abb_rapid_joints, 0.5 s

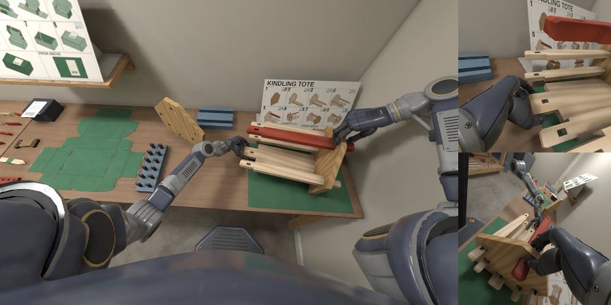R joints 69 67 -67 67 104 -103 -87, 444 -364 1128, 0 12 -99, 4 99 12, 12, tips 20 35 124, 26 63 126, 7 60 125, -10 42 56, -22 42 51. L joints 22 18 -52 66 61 -34 4, 501 -57 919, -14 -72 -68, -98 18 1, 28, tips 15 -17 124, 17 -75 126, 6 -45 62, -10 -43 56, -22 -41 51. Torso joints 760. Base. Head 4 60. Camera 99 4 1604, 50 3 -87, 6 -100 0
T_ROB_R: MoveAbsJ [69.0,67.2,-67.0,67.4,104.2,-102.7,-87.4], vmax, fine, tool0;
T_ROB_R: g_MoveTo 11.6;
T_ROB_R: Set_thumb [19.9,34.8,123.5];
T_ROB_R: Set_index [26.0,63.0,126.0];
T_ROB_R: Set_middle [7.1,59.8,125.2];
T_ROB_R: Set_ring [-9.8,42.4,55.8];
T_ROB_R: Set_little [-21.7,41.5,51.2];
T_ROB_L: MoveAbsJ [21.7,18.5,-51.8,66.4,61.0,-34.5,3.6], vmax, fine, tool0;
T_ROB_L: g_MoveTo 28.4;
T_ROB_L: Set_thumb [15.1,-16.6,124.4];
T_ROB_L: Set_index [16.8,-74.9,125.5];
T_ROB_L: Set_middle [6.4,-45.1,62.3];
T_ROB_L: Set_ring [-10.1,-43.2,55.8];
T_ROB_L: Set_little [-21.8,-41.3,51.1];
Set_torso [759.8];
Set_base [0.0,0.0,0.0];
Set_head [3.5,60.1];

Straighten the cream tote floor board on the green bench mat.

T_ROB_R: MoveAbsJ [70.0,67.3,-66.3,70.4,104.7,-103.3,-85.2], vmax, fine, tool0;
T_ROB_R: g_MoveTo 0.5;
T_ROB_R: Set_thumb [19.2,63.5,110.9];
T_ROB_R: Set_index [20.9,43.2,118.5];
T_ROB_R: Set_middle [5.4,45.4,117.3];
T_ROB_R: Set_ring [-9.9,42.6,55.5];
T_ROB_R: Set_little [-21.2,41.1,51.6];
T_ROB_L: MoveAbsJ [23.8,15.9,-51.8,70.0,56.8,-35.7,5.3], vmax, fine, tool0;
T_ROB_L: g_MoveTo 13.3;
T_ROB_L: Set_thumb [15.2,-50.5,114.5];
T_ROB_L: Set_index [19.4,-42.0,115.2];
T_ROB_L: Set_middle [6.4,-45.1,62.2];
T_ROB_L: Set_ring [-10.2,-43.5,55.5];
T_ROB_L: Set_little [-21.2,-40.6,51.2];
Set_head [3.3,60.0];
